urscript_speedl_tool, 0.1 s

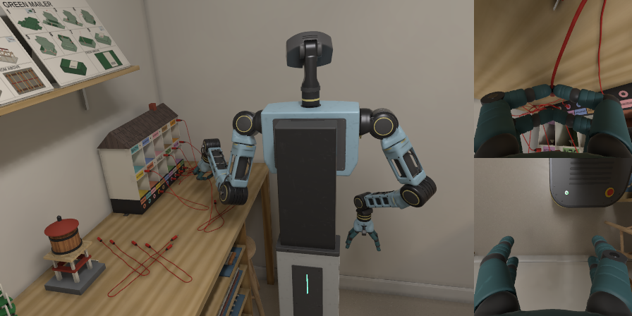R 478 1022 1438, 0 100 0, -96 0 27, 112, tips 19 -66 131, 19 66 131, -19 66 131, -19 -66 131. L -221 746 1685, -28 87 41, -83 1 -56, 2, tips 19 8 109, 19 -10 109, -19 -5 107, -19 5 107. Base. Camera 1681, -3 36 93, 100 8 0

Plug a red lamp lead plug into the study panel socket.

speedl(in_tool([0.000, 0.000, 0.000, 0.00, 0.00, 0.00]), a=5) # right
rq_move(0) # right
set_thumb([0.000, 0.000, 0.000]) # right
set_index([0.000, 0.000, 0.000]) # right
set_middle([0.000, 0.000, 0.000]) # right
set_ring([0.000, 0.000, 0.000]) # right
speedl(in_tool([-0.041, 0.006, -0.029, -0.31, -0.23, -0.55]), a=5) # left
rq_move(255) # left
set_thumb([0.000, 0.000, 0.000]) # left
set_index([0.000, 0.000, 0.000]) # left
set_middle([0.000, 0.000, 0.000]) # left
set_ring([0.000, 0.000, 0.000]) # left
set_base([0.000, 0.000, 0.00])
